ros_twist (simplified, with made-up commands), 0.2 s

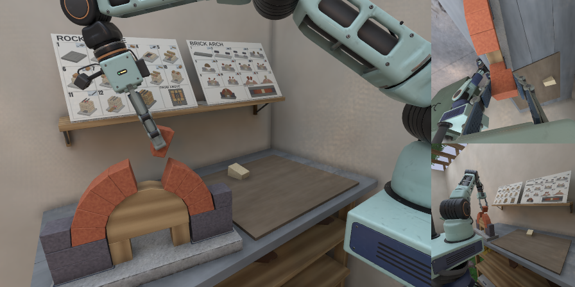R 444 367 1100, -7 -32 -94, 98 -20 0, 55. Base. Camera -68 524 1222, 81 -51 -27, -54 -84 -5

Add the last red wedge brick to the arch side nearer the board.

twist: {linear: {x: -0.039, y: 0.060, z: -0.111}, angular: {x: -0.17, y: 0.03, z: 0.01}}
gripper: {position: 0.046}
cmd_vel: {linear: {x: 0.000, y: 0.000}, angular: {z: 0.00}}
